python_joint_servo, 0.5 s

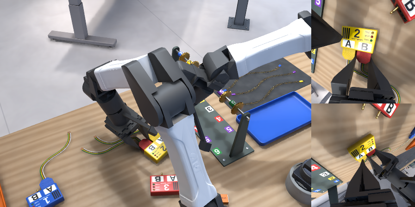R joints 62 42 67 38 103 60, 326 202 58, 46 37 -81, -6 92 39, 0. L joints -1 29 96 63 72 3, 369 254 16, -12 -31 -95, -11 95 -29, 35. Camera -134 587 757, 57 -43 -70, -61 -79 -1
right.servo_j([1.088, 0.736, 1.163, 0.655, 1.805, 1.051])
right.gripper.move(0.000)
left.servo_j([-0.025, 0.499, 1.678, 1.094, 1.264, 0.049])
left.gripper.move(0.035)

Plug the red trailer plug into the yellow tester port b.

right.servo_j([1.088, 0.768, 1.195, 0.604, 1.805, 1.045])
left.servo_j([-0.025, 0.499, 1.679, 1.093, 1.264, 0.050])
left.gripper.move(0.025)
